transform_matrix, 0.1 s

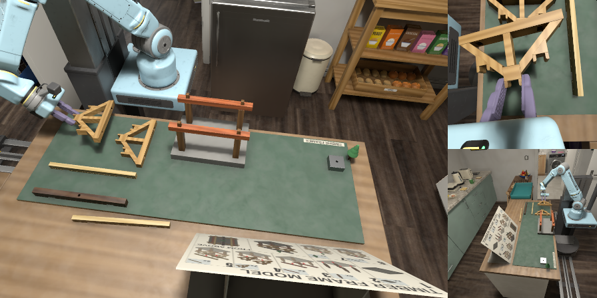R -88 -387 80, 70 -1 -72, 13 -98 14, 26. Camera 396 -907 727, -3 60 -80, 99 11 4
matrix: 0.704 0.131 0.698 -0.088 0.190 -0.982 -0.006 -0.387 0.685 0.137 -0.716 0.080; gripper: 0.026

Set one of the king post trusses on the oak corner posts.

matrix: 0.671 0.240 0.702 -0.069 0.344 -0.939 -0.008 -0.378 0.657 0.247 -0.713 0.101; gripper: 0.000
